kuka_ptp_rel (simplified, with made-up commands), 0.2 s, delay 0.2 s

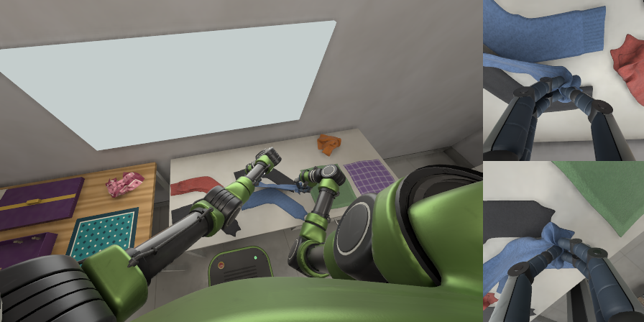R joints 41 -4 101 40 -92 98, 404 -406 902, 0 0 -100, -71 -70 0, 0, tips 0 -11 145, 12 1 146, -12 2 146. L joints -47 42 35 -30 -103 -49, 498 -152 904, 0 0 -100, 12 99 0, 0, tips 0 5 145, 12 -7 147, -12 -6 147. Torso joints 757. Base. Head -11 57. Camera 102 -16 1750, 53 -10 -84, -19 -98 0

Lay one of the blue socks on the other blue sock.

R: PTP_REL {A1 0.63, A2 -1.77, A3 0.06, A4 0.04, A5 0.89, A6 -1.58}
L: PTP_REL {A1 -0.55, A2 -2.44, A3 2.57, A4 0.23, A5 -0.38, A6 0.41}
